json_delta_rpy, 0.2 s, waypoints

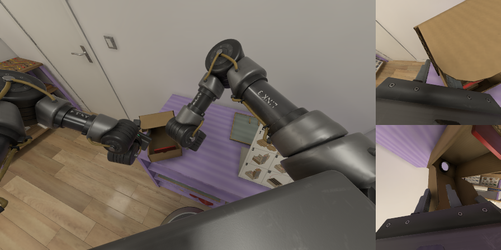R 540 -63 191, 83 21 -52, -46 77 -43, 38. L 544 89 190, 83 -22 -52, -48 -76 -44, 38. Base. Head -15 50. Camera 125 -20 679, 62 -17 -77, -26 -97 0

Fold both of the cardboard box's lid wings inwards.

{"right": {"position": {"x": -10.4, "y": -4.1, "z": 6.1}, "rotation": {"roll": 0.4, "pitch": 7.6, "yaw": -0.5}}, "left": {"position": {"x": -9.4, "y": 3.9, "z": 4.9}, "rotation": {"roll": 0.2, "pitch": 6.7, "yaw": 0.0}}, "base": {"forward": 0.2, "left": 0.0, "turn_left": 0.0}}
